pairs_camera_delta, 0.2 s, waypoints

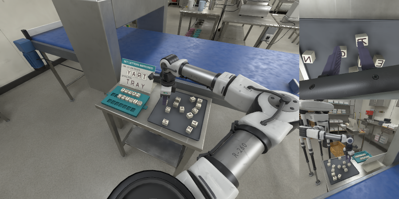R 83 4 690, 0 69 72, 20 -71 68, 33. Base. Head 2 46. Camera 559, 0 -70 -72

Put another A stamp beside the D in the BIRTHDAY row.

position x=+56 y=+14 z=-9 rotation rx=+0.0 ry=-1.7 rz=-2.5 | base forward=+0 left=+0 turn_left=+0.0
